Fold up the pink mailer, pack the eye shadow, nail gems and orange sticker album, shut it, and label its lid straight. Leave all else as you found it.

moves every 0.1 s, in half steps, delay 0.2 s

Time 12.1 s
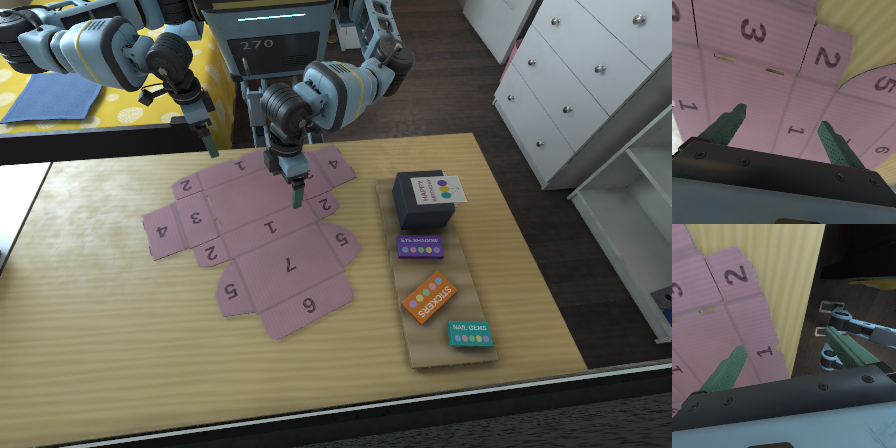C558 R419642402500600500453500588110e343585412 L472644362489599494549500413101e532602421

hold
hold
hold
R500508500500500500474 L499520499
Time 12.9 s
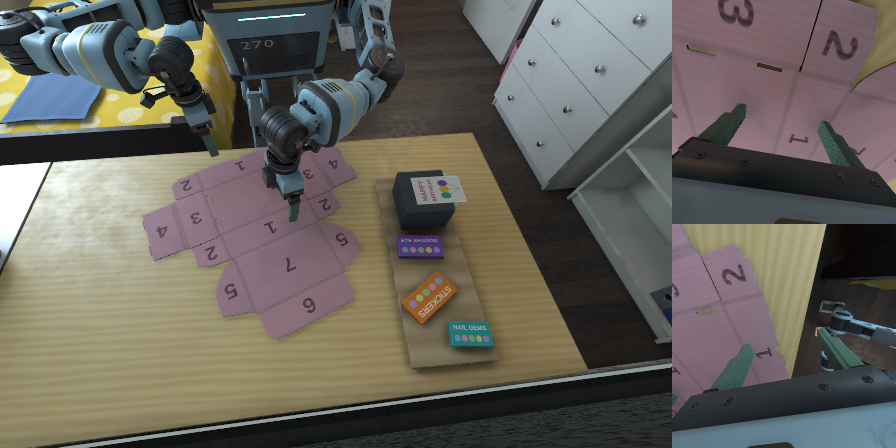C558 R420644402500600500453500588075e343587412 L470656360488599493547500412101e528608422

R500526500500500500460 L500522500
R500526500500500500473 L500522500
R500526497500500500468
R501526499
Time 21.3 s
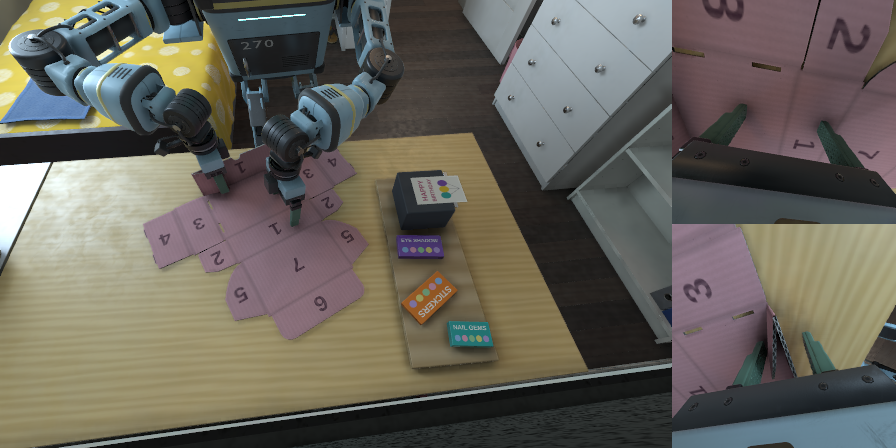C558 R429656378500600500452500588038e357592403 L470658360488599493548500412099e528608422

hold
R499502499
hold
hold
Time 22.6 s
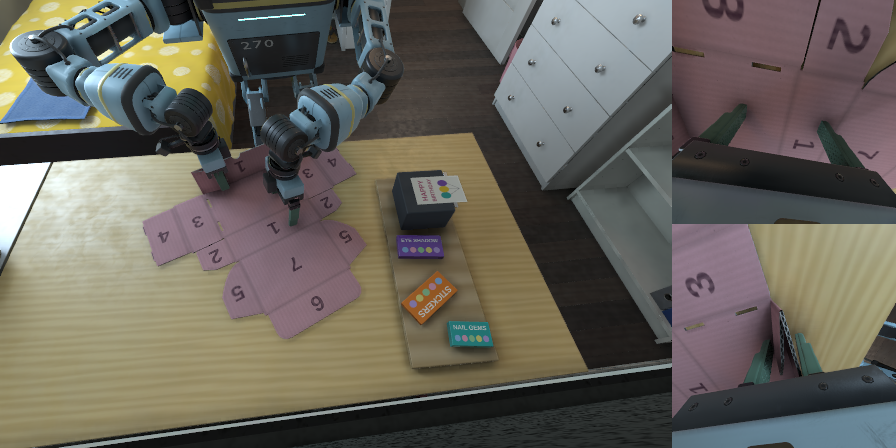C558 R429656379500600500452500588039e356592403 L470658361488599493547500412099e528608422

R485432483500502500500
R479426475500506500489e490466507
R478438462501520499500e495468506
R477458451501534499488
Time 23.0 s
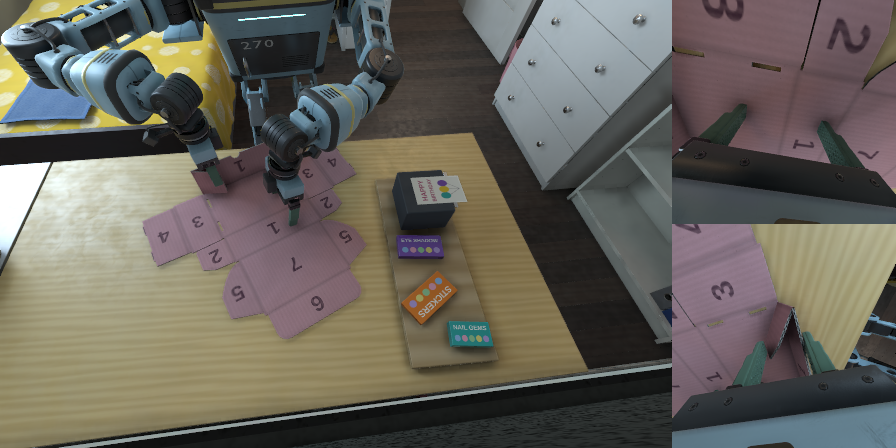C558 R426642375500600499454500589040e355586404 L470658361488599493547500412099e528608422

R477482443501548501500
R478496436500558500491
R478502433500560500500
R478506433500562500494e515500492
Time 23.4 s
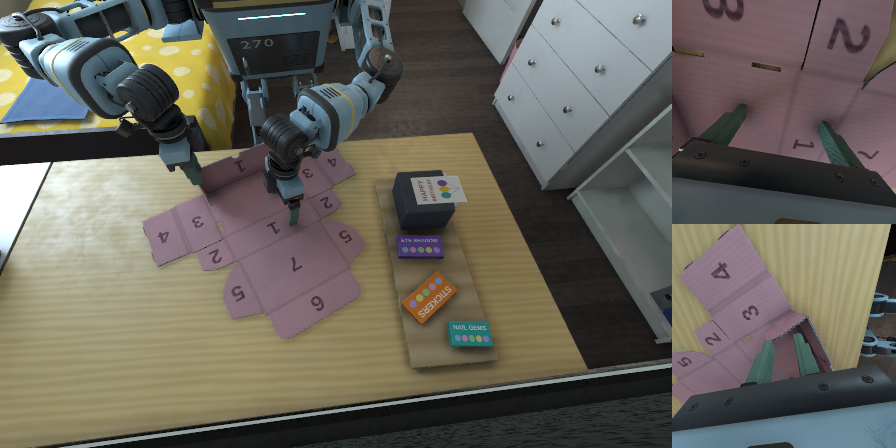C558 R422636365500600500480500598022e355584405 L470658361488599493547500412099e527608422

R484512433500562500500e525496488
R489518432500560500496
R492524429500562500500
R497530431500562500500
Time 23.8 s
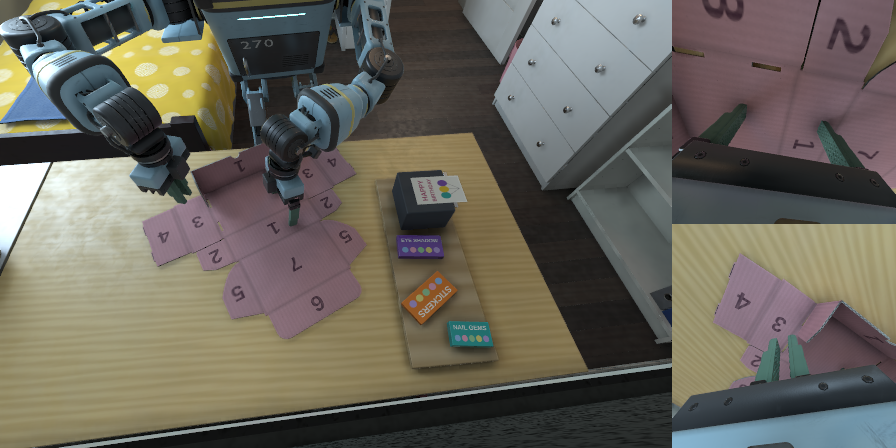C558 R418638351500600500527500596009e359584402 L470658361488599493547500412099e528608422

R498532429500562500500
R499532431500560500492
R501536432500556500500
R504542438500548500500
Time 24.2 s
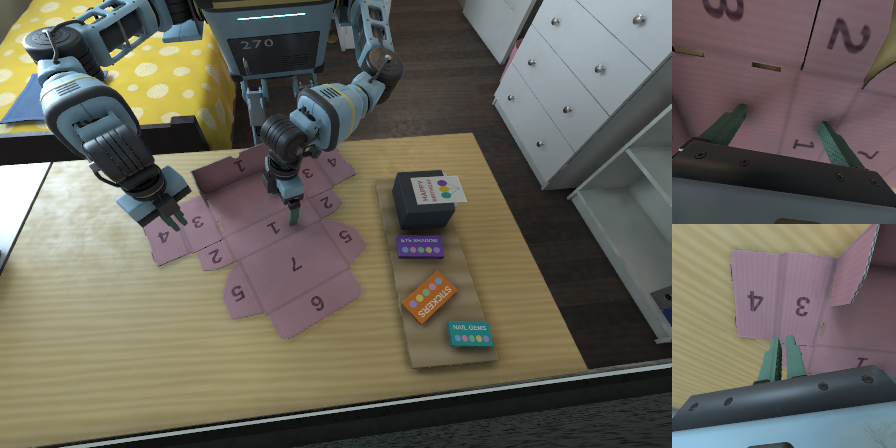C558 R417644336500600500568500574002e369587398 L470658361488599493547500412099e528608422

R508554450499534499500
R512562464497518500500
R509554479
R508540488
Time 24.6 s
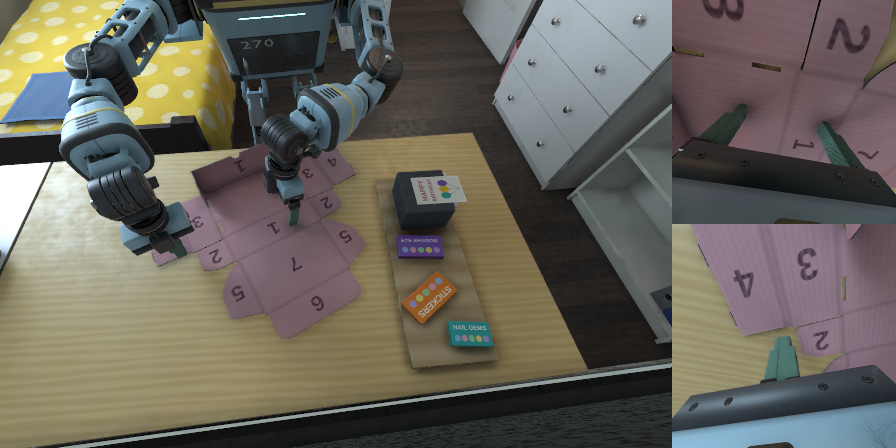C558 R418655324500600500588500548000e388595394 L470658361488599493547500412099e528608422

R503522494
R501510499
R501510499
hold
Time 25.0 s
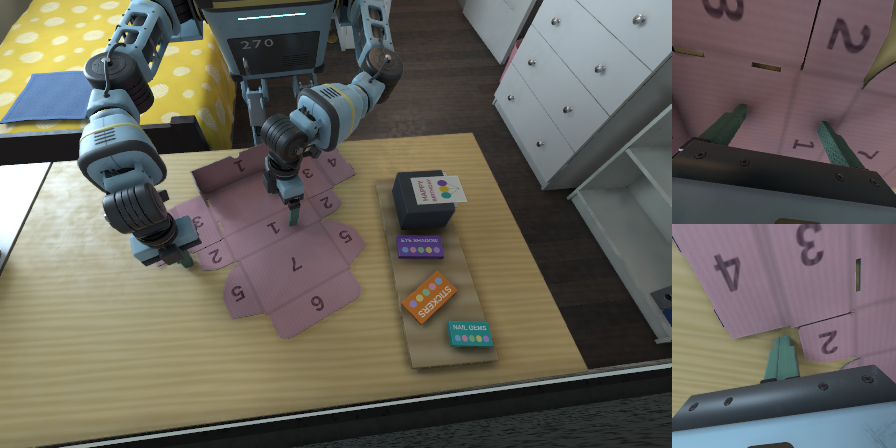C558 R419659323500600499588500548000e391597394 L470658361488599493547500412099e527608422

R504510498
R518506495501496499500
R532504495501492499500
R532504498500492500500
R521502501
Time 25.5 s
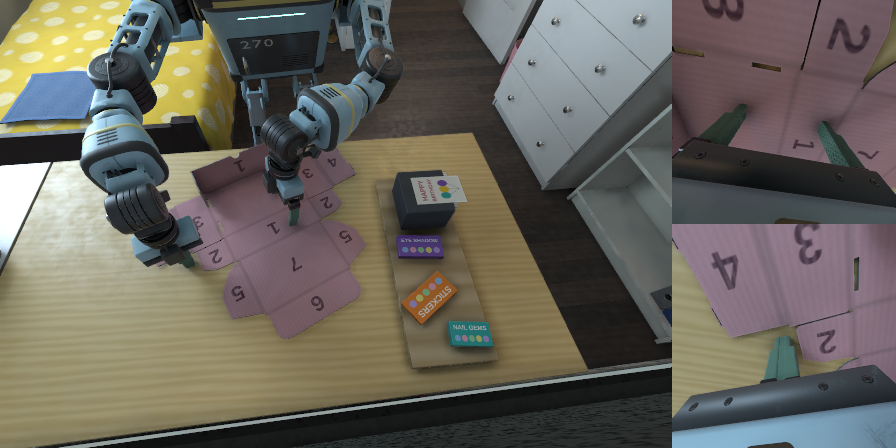C558 R421659323500600500587500549000e393597394 L470658361488599493547500412099e527608422

R514496502
R514488502
R514480502
R517476505e496480499
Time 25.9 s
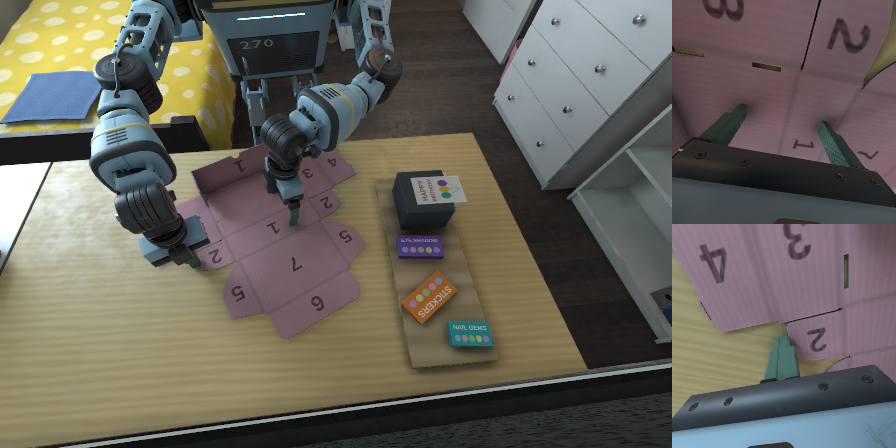C558 R424658323499600499586502551000e396597394 L470658361488599493547500412099e528608422

R519472507
R521470509
R526472511
R529474513
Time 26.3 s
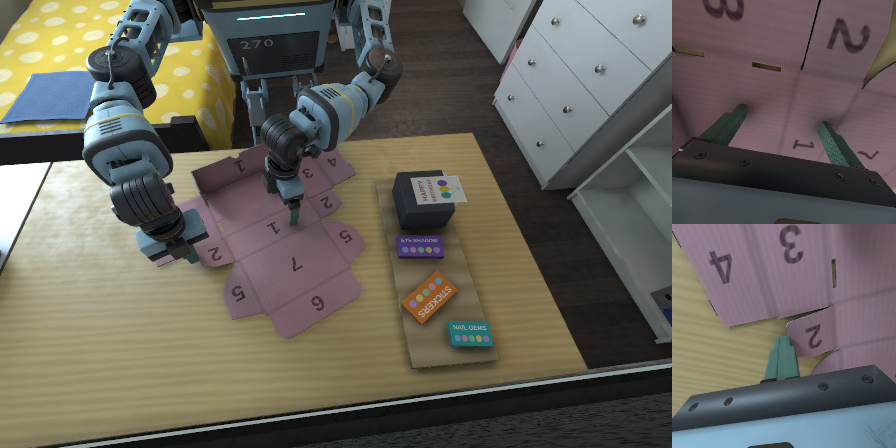C558 R425652324499600499586502551000e394593394 L470658361488599493547500412099e527608422

R530478515
R533480515503498497500
R536484517
R536488517
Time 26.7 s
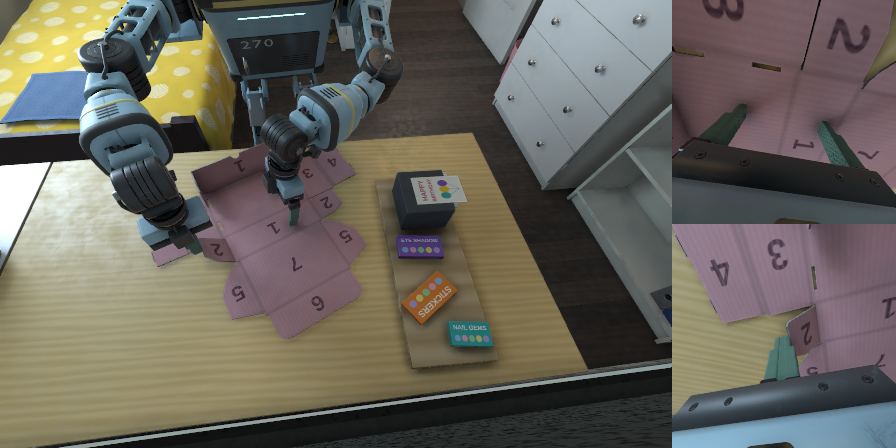C558 R429645326499600499586501551000e394589394 L470658361488599493547500412099e527608422

R536500517
R536510517
R539520520
R540514521e507496498
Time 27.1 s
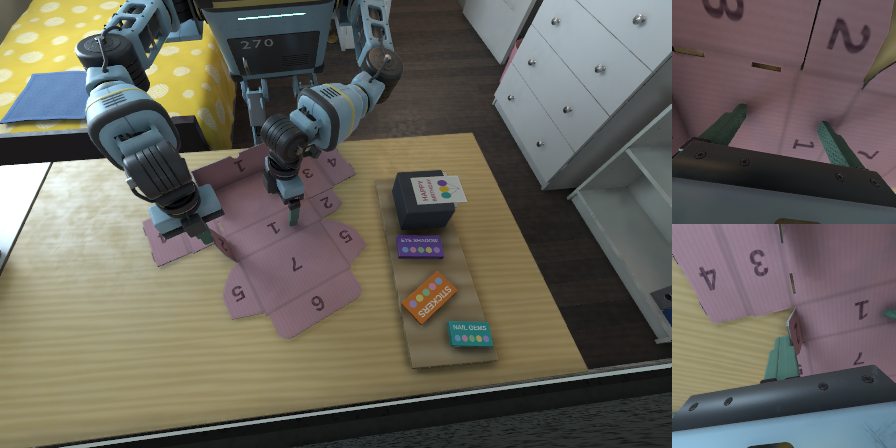C558 R436643330500600499586501552000e394588394 L470658361488599493547500412099e527608422

R542516523
R540522521
R536532520
R530538515
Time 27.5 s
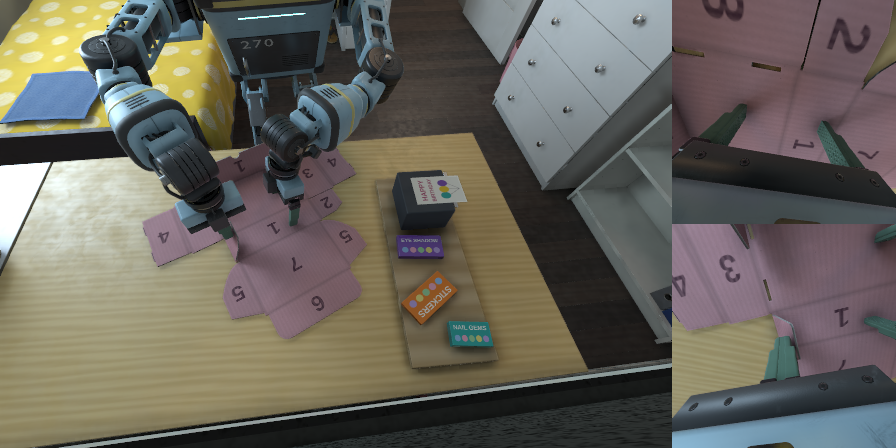C558 R445647335500600499586501552000e395589394 L470658361488599493547500412099e528608422

R523548511
R516552507
R509538503
R499512499
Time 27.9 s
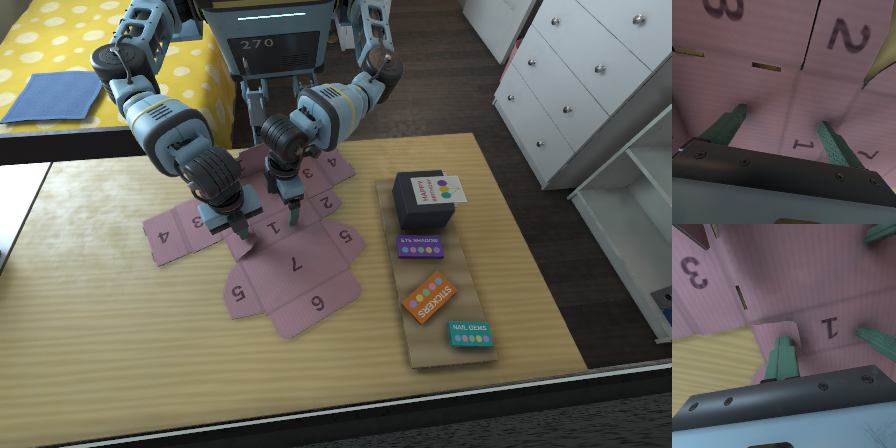C558 R450655338500600499585500552000e397592394 L470658361488599493547500412099e527608422

R489486495
R471460490501500501512 L499518501500500500492
R454440487500500500500 L503494511501496499500
R449440490497500497528e449462502 L505468524501492499485
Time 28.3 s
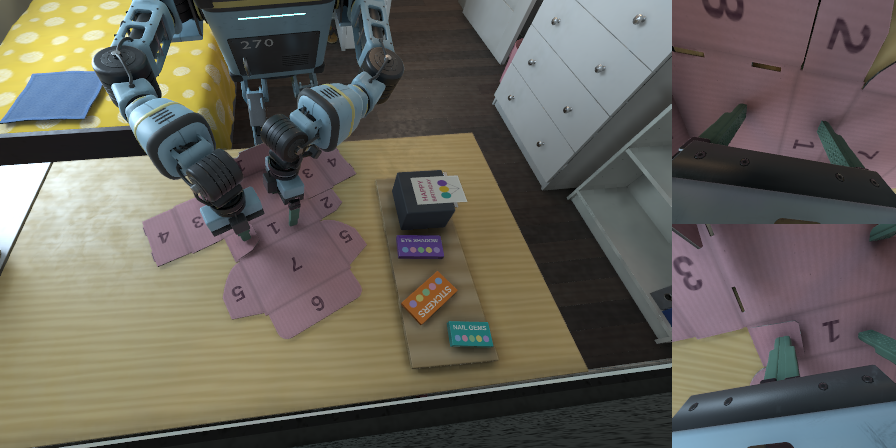C558 R448653338500600499586501552004e396592394 L470658361488599493547500412098e528608422

R453446503494500495500 L500438541501494499500
R461458515491500495527 L496428560503496494492
R467472524490500493500 L489430570505498491500
R472484526489500495528 L487438575505500491496
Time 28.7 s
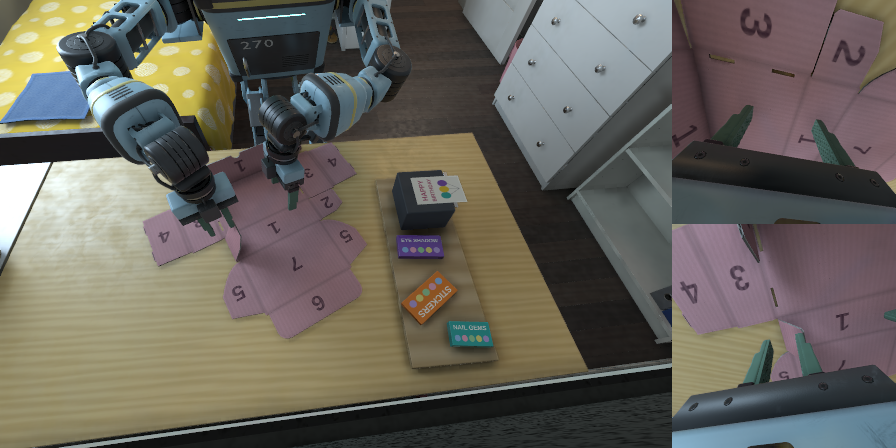C558 R439642337502600496586500552039e386587395 L470649367490599494551500414077e532606422

R478498529487500493500 L484450581504500493500e514474500
R483512530488500492528 L481464587505500494496e513464498
R485524530488500492500 L476480593505500494500e510454498
R487532529488500492522 L473492596504500496496e506464500
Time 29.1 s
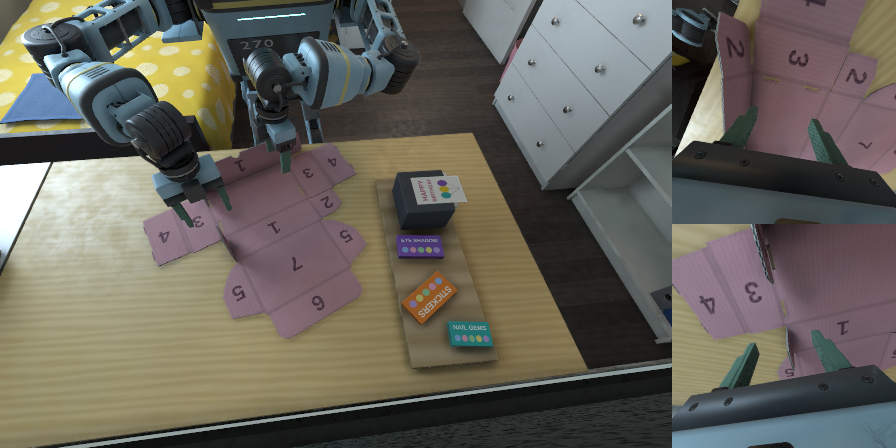C558 R433640344508599486586500552088e367585399 L466636386496600497552499414067e536599422

R488546524487500490500 L475498600504500496500e500482500
R489560520487500493500 L475502600504500496500e489498498
R492566514491500495500 L476516593e489510498
R495560509493500496500 L477532583503500497500e481518496
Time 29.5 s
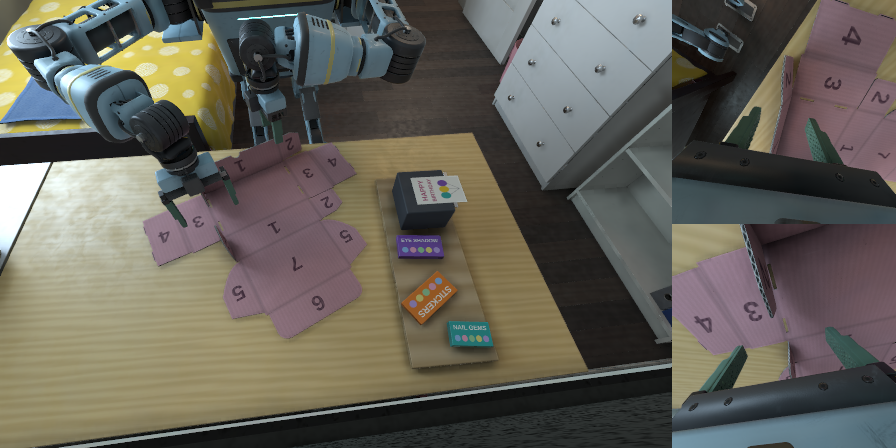C558 R430648349514596477586500552110e359588402 L461635405499600498552499414063e537594422

R496550504 L484556567e487532499
R499536501 L489574547e493544502
R500528500 L496576524e499542504
L500570508
